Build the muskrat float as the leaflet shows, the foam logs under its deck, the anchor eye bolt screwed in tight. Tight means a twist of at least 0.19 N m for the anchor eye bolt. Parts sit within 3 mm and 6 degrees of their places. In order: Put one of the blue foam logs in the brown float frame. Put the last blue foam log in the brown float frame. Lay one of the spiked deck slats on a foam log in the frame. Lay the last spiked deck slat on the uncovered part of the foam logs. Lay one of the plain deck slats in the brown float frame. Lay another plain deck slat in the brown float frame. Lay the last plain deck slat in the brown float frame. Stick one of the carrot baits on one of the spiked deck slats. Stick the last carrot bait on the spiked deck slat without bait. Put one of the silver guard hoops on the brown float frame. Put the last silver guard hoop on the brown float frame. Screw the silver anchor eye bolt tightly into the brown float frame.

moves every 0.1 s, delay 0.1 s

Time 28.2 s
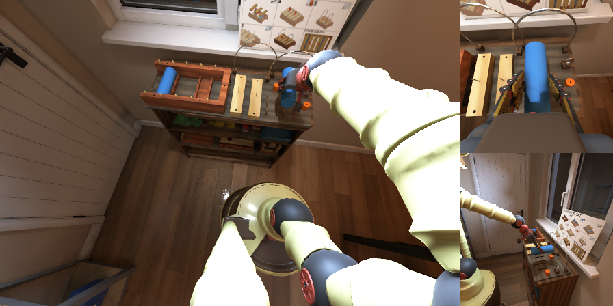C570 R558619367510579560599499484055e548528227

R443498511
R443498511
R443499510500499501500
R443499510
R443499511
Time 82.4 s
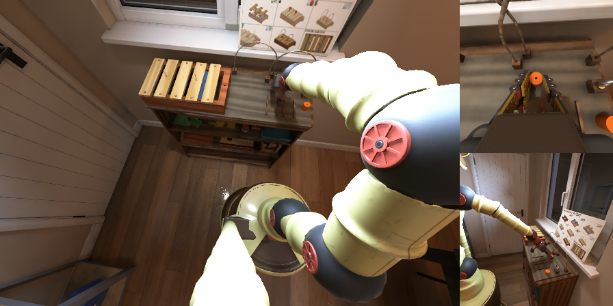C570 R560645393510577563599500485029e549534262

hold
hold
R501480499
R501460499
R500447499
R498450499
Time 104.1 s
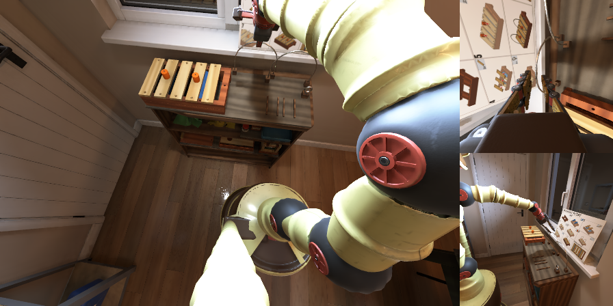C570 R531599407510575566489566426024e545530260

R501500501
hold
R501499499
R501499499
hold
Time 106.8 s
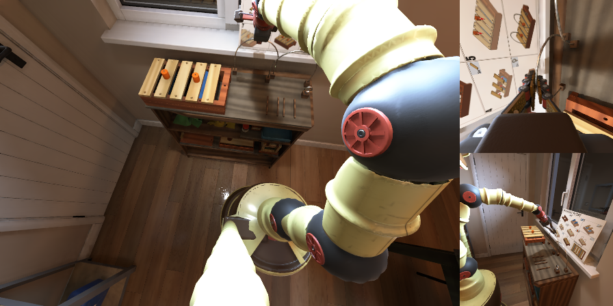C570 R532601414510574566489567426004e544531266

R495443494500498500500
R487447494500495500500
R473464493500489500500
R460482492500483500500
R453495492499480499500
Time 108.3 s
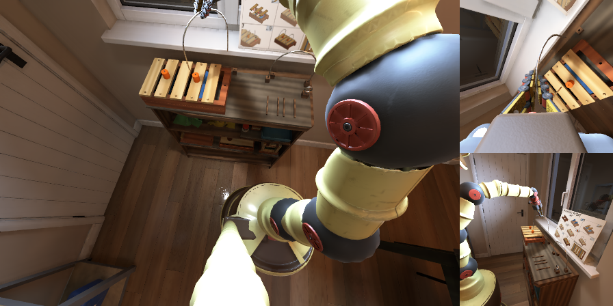C570 R474576404463578551549563439004e537530272

R451499491499480501500
R451499492499479501500
R452499492499479500500
R452500492499480500500
R452499491499480500500
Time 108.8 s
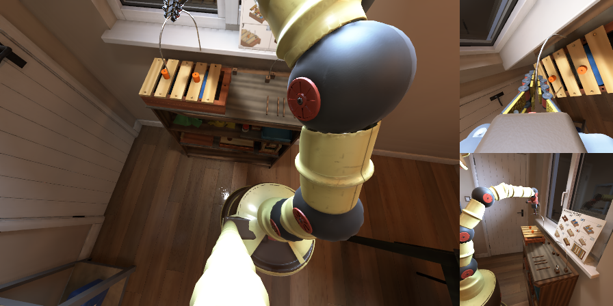C570 R449576401449579533568561459004e528535285

R452500491499480500500
R453500492499480500500
R456505493499481501500
R462511493499484501500
R478519495500490501500
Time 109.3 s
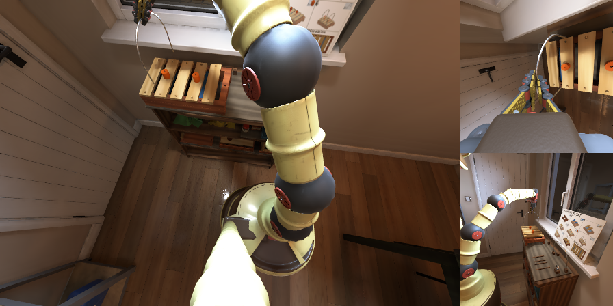C570 R426578397442580513579559483004e516545300

R492522496
R501514497
R503504498500500500500
hold
hold
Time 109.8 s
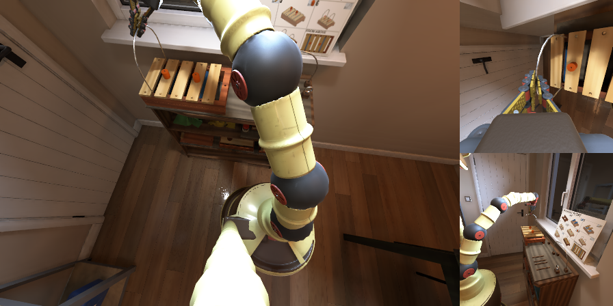C570 R422585397441580510579560488004e515546300

hold
hold
hold
hold
hold
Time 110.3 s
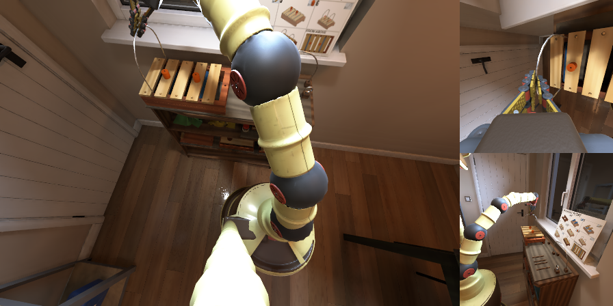C570 R422585397441580509579560487004e515546300

hold
R500504497500499500500
R499510496501498500500
R499514497
R501512498
R502507498
hold
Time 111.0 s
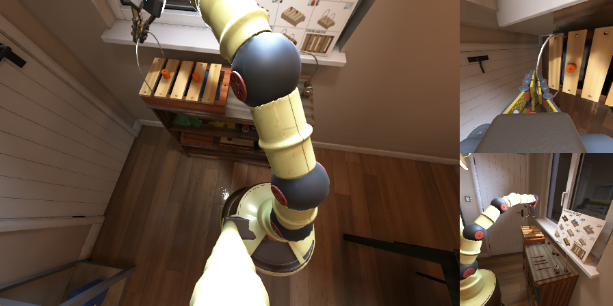C570 R421591396441580509580560489004e516546299

hold
hold
hold
R501506499
R501513499
R501514499500497500500
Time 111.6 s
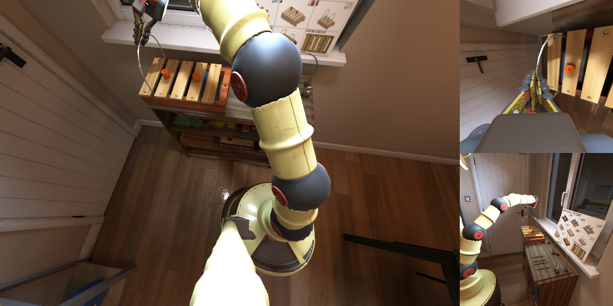C570 R421595396441580509580559489004e515547299

R501507499500495500500
R501504499
R501504499500498500500
hold
hold
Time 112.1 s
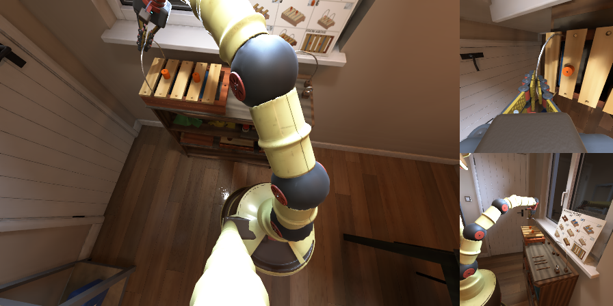C570 R421598396441580506580559493004e515548301

hold
hold
R501498499500499500520
hold
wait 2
R501497498
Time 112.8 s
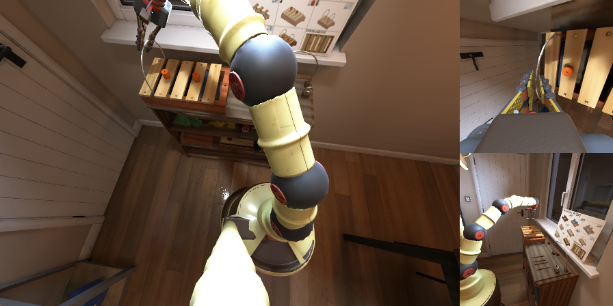C570 R421598397441581505580559493016e515548301

hold
hold
hold
R514484498500501500500
R528473497500503500500
R544472496501508501503
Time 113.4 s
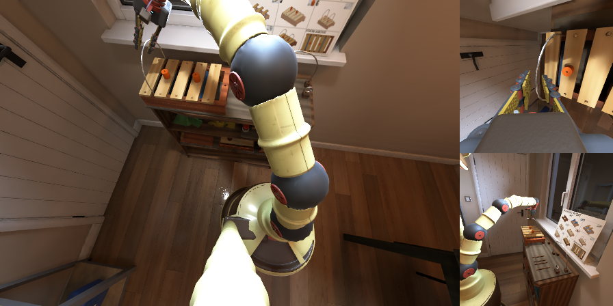C570 R424595396441581506580559492026e518546299

R553487495501513501500
R556497496501517501500
R557500497501518500500
R557500498501519500496
R558500498501519500500
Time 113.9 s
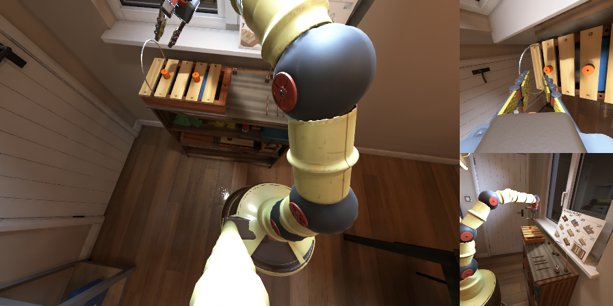C570 R447590395442579520575561476029e530536285

R558500497500519500500
R559500497500518499505
R559499497500518499500
R558500497501519500500
R558500497501519500500
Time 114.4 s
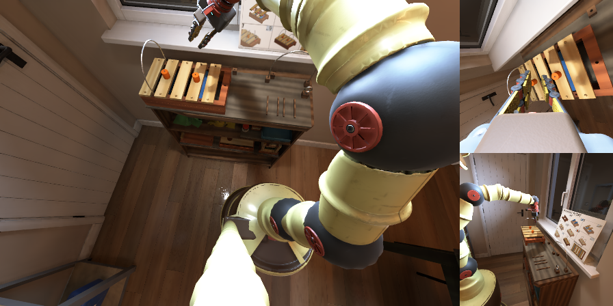C570 R476591394451578538563563454024e541530268

R558500497501519500500
R559499497500519500500
R559500497500519500500
R559499497501519499500
R558500497501518499500
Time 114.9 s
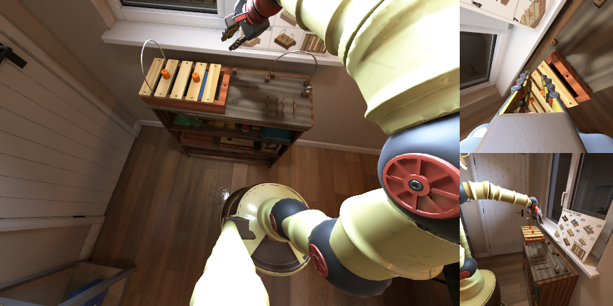C570 R505592393464577553544564437024e547527253

R558500497501519500500
R559500498500519500500
R559500497500519500500
R559499497501519500500
R559500497501519500500
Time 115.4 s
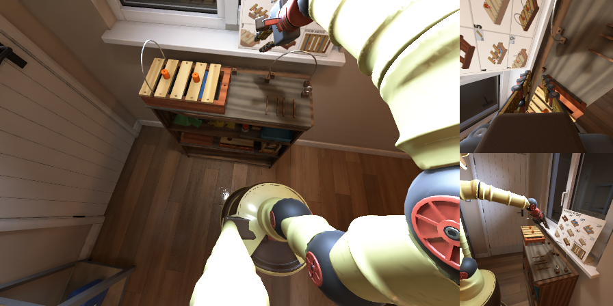C570 R534593392482576563522565428024e549527244

R559499497501519500500
R559500497500519500500
R557501498500519500500
R548507505501515499500
R535514512501511499500
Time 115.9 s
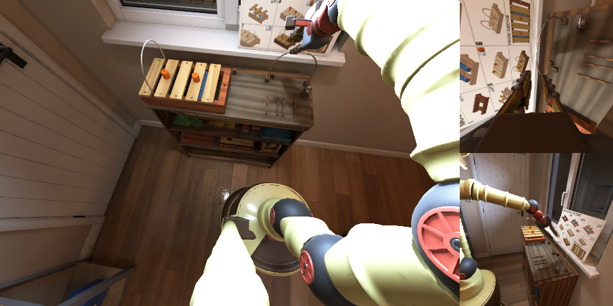C570 R565594390504575567494567426024e549527243

R520516514500506499500
R508511511
R502505506
hold
hold
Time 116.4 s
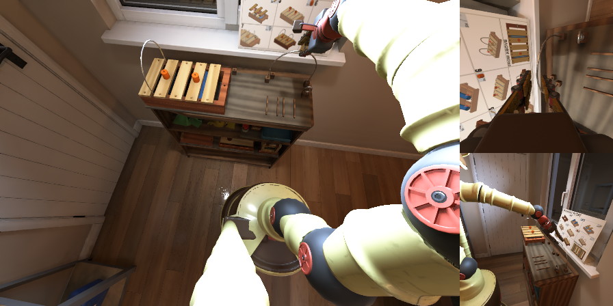C570 R572600395509574566490567426024e550527248

hold
R502506506
R504514512
R505519515
R504516514
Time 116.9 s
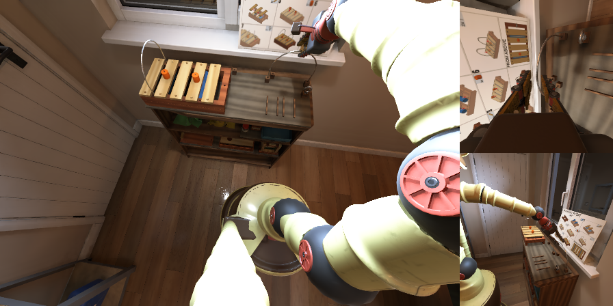C570 R573604399509575566490567426024e551528254

R503508507
hold
R501498498
R500498498500500500476
hold
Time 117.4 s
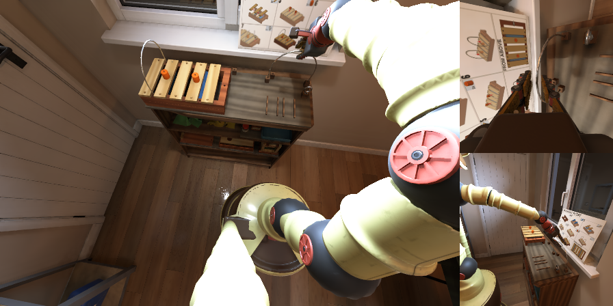C570 R574608402509574566490567426024e551529256

R501499500
hold
hold
hold
hold
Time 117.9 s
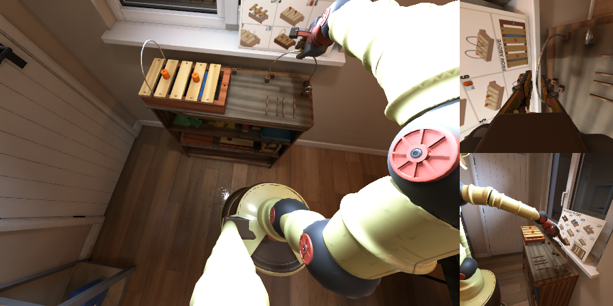C570 R574608402509575566490567426018e551529256

hold
hold
hold
hold
hold
R500481497
